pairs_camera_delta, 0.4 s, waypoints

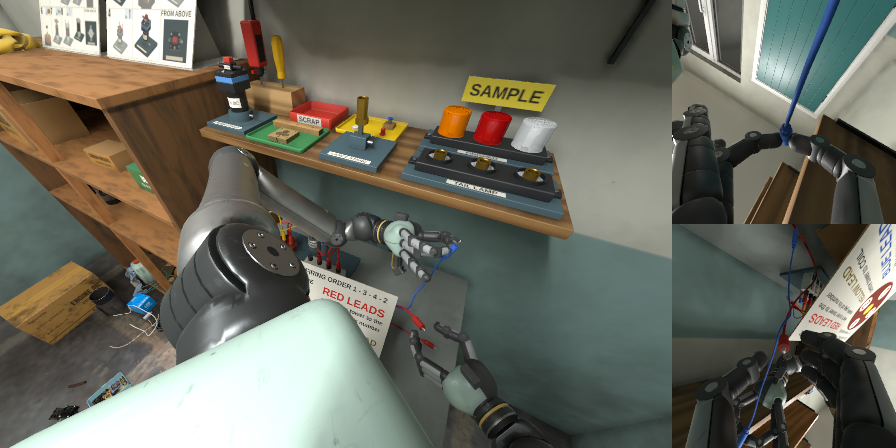R 204 244 525, -32 -41 86, -89 45 -11, 38, tips 0 -28 145, 23 27 146, 0 27 146, -23 27 146. L 219 49 455, 62 18 -76, 78 -23 58, 6, tips 0 14 130, 23 -89 140, 0 -9 131, -23 -78 145. Base. Head 61 43. Camera 811, 0 -73 -68

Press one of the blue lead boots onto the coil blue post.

R: position x=-8 y=-12 z=+29 rotation rx=-0.1 ry=+0.1 rz=+0.0 grip=-10 thumb thumb_x=+0 thumb_y=+5 thumb_z=+0 index index_x=+0 index_y=-5 index_z=+0 middle middle_x=+0 middle_y=-5 middle_z=+0 ring ring_x=+0 ring_y=-5 ring_z=+0 | L: position x=+0 y=+0 z=+0 grip=-6 thumb thumb_x=+0 thumb_y=-18 thumb_z=-13 index index_x=+0 index_y=+0 index_z=+0 middle middle_x=+0 middle_y=+26 middle_z=-19 ring ring_x=+0 ring_y=+0 ring_z=+0 | base forward=+0 left=+0 turn_left=+0.0 | head pan=-0.1 tilt=+0.0
